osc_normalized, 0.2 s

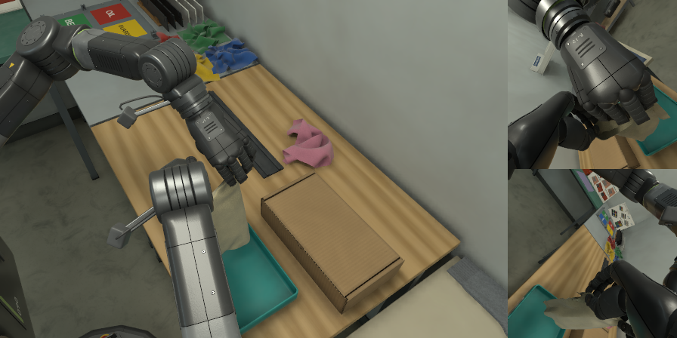R 407 -55 263, 28 4 -96, -1 100 4, 0, tips 16 43 122, 21 58 126, 4 55 125, -13 50 122, -28 52 109. L 496 -54 290, 28 -3 -96, 1 100 -3, 0, tips 16 -44 122, 20 -58 126, 4 -57 125, -13 -52 122, -28 -53 109. Base. Camera 283 -467 841, 35 55 -76, 84 -54 0

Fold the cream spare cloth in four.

[-0.019, 0.075, -0.004, -0.003, -0.148, -0.002, 1.00, 0.000, 0.000, 0.000, 0.000, 0.000, 0.000, 0.000, 0.000, 0.000, 0.000, 0.000, 0.000, 0.000, 0.000, 0.000, -0.042, 0.075, 0.050, 0.002, -0.155, 0.000, 1.00, 0.000, 0.000, 0.000, 0.000, 0.000, 0.000, 0.000, 0.000, 0.000, 0.000, 0.000, 0.000, 0.000, 0.000, 0.000, 0.000, 0.000, 0.000]
